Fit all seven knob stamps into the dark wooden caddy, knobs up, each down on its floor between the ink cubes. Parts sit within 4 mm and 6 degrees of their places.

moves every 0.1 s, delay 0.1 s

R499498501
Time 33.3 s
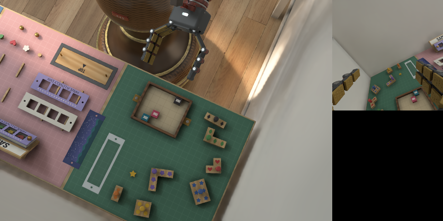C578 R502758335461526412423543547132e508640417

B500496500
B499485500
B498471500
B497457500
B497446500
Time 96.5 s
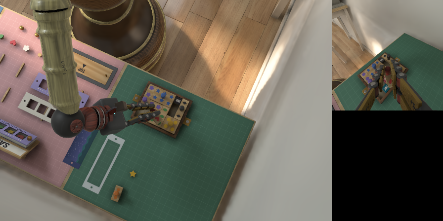C578 R489799318571565528536501407014e436698391

R486503512501480498500
R486504513501480498500
R488504511501483498500
R490505510501485499500
R492505508501489499500
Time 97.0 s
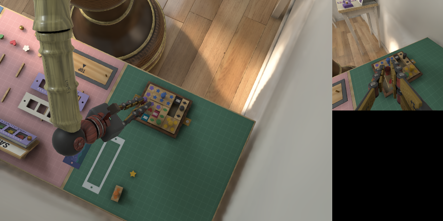C578 R483802323561562549562500421014e436706382

R495504506501492500500
R497501504
hold
hold
hold
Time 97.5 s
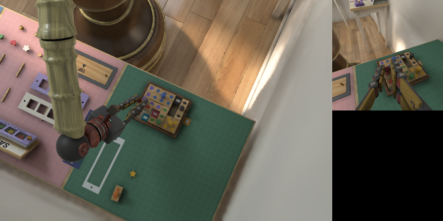C578 R480804325555561557571501429014e437710379

hold
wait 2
R500499502
hold
hold
R500498501
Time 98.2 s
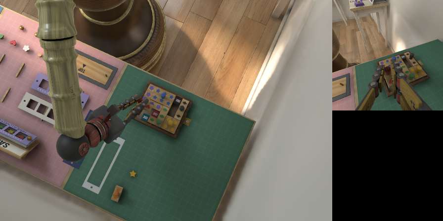C578 R480804325555561556571501429014e437710379

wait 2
R499506502499499499500
R499514502
R499519502
R500516500
R500512501
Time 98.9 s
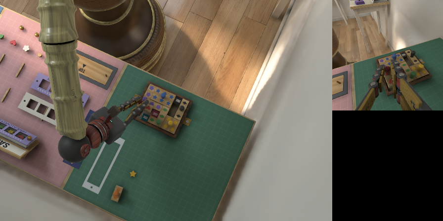C578 R480809325555561557571500430014e437713377

R500509502
R499507502
R499506502
R499506501
R500506501
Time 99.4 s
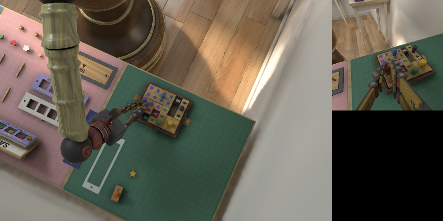C578 R480815325555561557571500430014e437717376

hold
hold
hold
R499498502500500500510
R499498502500500500507
hold
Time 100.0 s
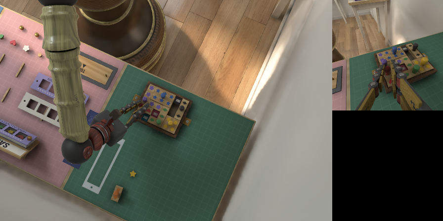C578 R481817325555561557571500430014e437719376

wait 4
R500498501
hold
hold
hold
R499489502
R499478501
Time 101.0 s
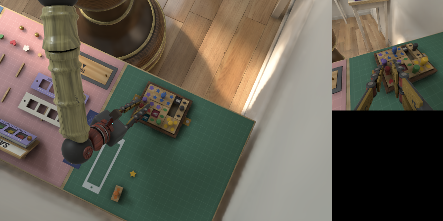C578 R481817325555561557571500430021e437719376

R498467498499502500500e498488503
R496465495500505500523
R492471487500509500500
R488480479500513500500
R485490473501517499500
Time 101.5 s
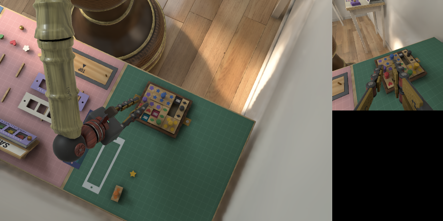C578 R479804322559562552567500425021e435710379

R485494470500519499500
R484497469500519500500
R485497469500519500500
R485499469500519500500
R485500468499520500500
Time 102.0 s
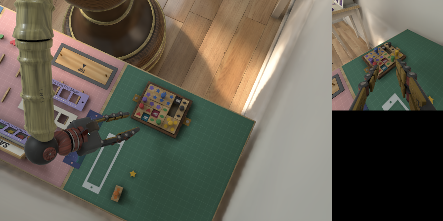C578 R472802306572561533540501409044e427709378

R484500468499520500500
R484500468499520500500
R485500468499520500500
R485501468500520500500
R485502467500520500500
